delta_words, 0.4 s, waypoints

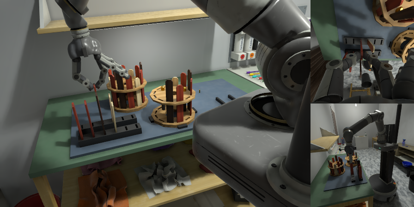R -250 306 782, 6 100 2, 95 -7 30, 3, tips 0 -16 175, 30 124 157, 0 10 178, -30 124 158. Base. Camera 521, -3 46 89, 100 6 0

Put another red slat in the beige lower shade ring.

R right 12 up 92 near 3 tipnear 1 ccw 8 tipleft 1 close 3t500513495i500488510m500481491r500488509
